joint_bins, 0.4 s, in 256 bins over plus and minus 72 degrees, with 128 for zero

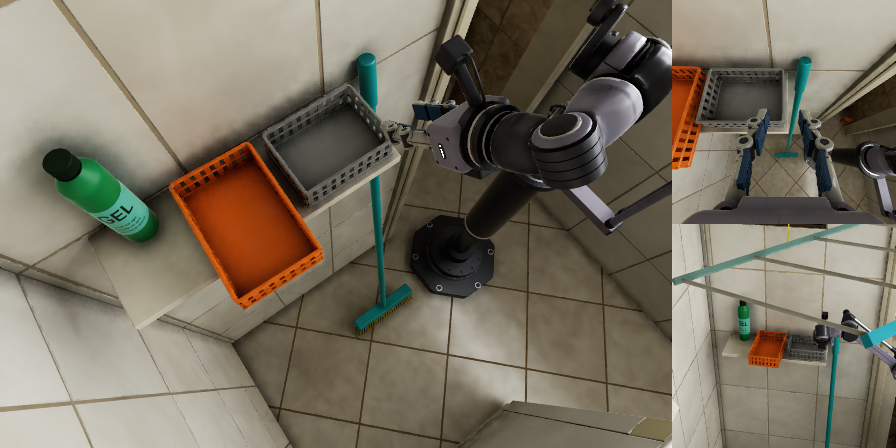R joints -12 26 49 -45 99 99, 442 -75 111, -1 -72 -69, -100 2 0, 40. Camera 698 131 579, -19 -29 -94, -82 57 -1

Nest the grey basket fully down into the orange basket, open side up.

130 128 128 127 127 126 97
